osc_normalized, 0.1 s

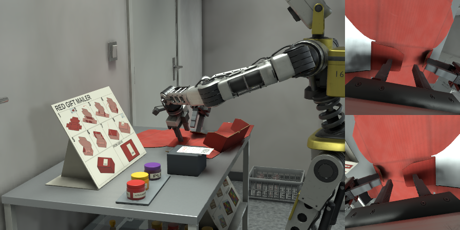R 565 -55 868, -1 52 -85, 0 -85 -52, 55. L 563 61 866, 0 -52 -85, 0 -85 52, 55. Base. Camera -383 1810 1355, 49 -85 -20, -87 -49 -2

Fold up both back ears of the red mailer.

[-0.001, 0.010, -0.017, 0.007, 0.004, 0.001, 0.01, 0.002, -0.008, -0.015, -0.009, 0.000, 0.000, 0.00, 0.000, 0.000, 0.000]
